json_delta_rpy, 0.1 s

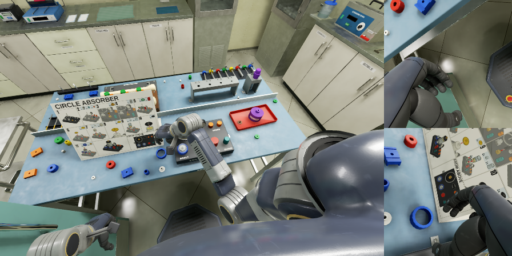R 446 -10 113, 1 0 -100, 66 75 0, 53, tips 15 12 125, 24 81 126, 6 81 125, -10 40 66, -22 40 60. L 157 253 93, -47 0 -88, -88 0 47, 40, tips 15 -19 124, 21 -74 125, 4 -74 126, -12 -75 122, -27 -77 109. Base. Head -18 56. Camera 99 -21 738, 53 -17 -83, -31 -95 0

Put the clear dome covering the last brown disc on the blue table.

{"right": {"position": {"x": -4.0, "y": -18.0, "z": 11.6}, "rotation": {"roll": 0.1, "pitch": 0.1, "yaw": -3.7}, "grip": 0.48, "thumb": {"thumb_x": 0.1, "thumb_y": 1.8, "thumb_z": 0.0}, "index": {"index_x": 0.5, "index_y": -2.0, "index_z": 0.0}, "middle": {"middle_x": 0.0, "middle_y": -2.0, "middle_z": 0.1}}}
